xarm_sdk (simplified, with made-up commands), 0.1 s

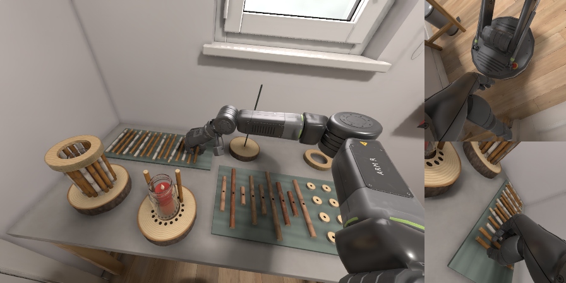R 574 -179 829, 23 -12 -97, 46 89 0, 6, tips 15 32 125, 15 62 126, 6 43 74, -10 40 66, -21 39 60. L 220 262 639, 16 45 -88, 38 79 48, 96, tips 15 12 123, 21 -106 124, 4 -106 125, -13 -107 122, -28 -104 102. Base. Head -24 32. Camera 158 -37 1270, 67 -35 -65, -40 -91 7
right.set_servo_cartesian([573.6, -178.9, 829.0, -179.8, 14.8, 152.5])
right.set_gripper_position(54)
right.move_thumb(15.2, 31.7, 124.6)
right.move_index(15.4, 62.2, 126.1)
right.move_middle(5.8, 43.4, 73.9)
right.move_ring(-9.6, 40.4, 66.0)
right.move_little(-21.0, 38.8, 59.6)
left.set_servo_cartesian([220.1, 262.1, 639.2, 151.3, -2.5, 156.0])
left.set_gripper_position(850)
left.move_thumb(15.1, 12.0, 123.1)
left.move_index(21.1, -105.7, 124.2)
left.move_middle(4.0, -106.2, 125.3)
left.move_ring(-12.5, -106.9, 121.5)
left.move_little(-28.1, -104.4, 102.2)
base.move(0.0, 0.0, 0.0)
head.move(-24.2, 32.0)

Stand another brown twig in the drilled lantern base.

right.set_servo_cartesian([572.6, -177.9, 822.8, -179.8, 14.8, 152.5])
right.move_thumb(15.2, 31.0, 124.6)
right.move_index(15.2, 62.8, 126.0)
right.move_middle(5.7, 43.4, 74.0)
right.move_ring(-9.6, 40.5, 65.5)
right.move_little(-20.7, 38.7, 59.5)
left.set_servo_cartesian([220.2, 262.0, 639.2, 151.3, -2.5, 156.0])
base.move(-0.1, 0.1, 0.0)
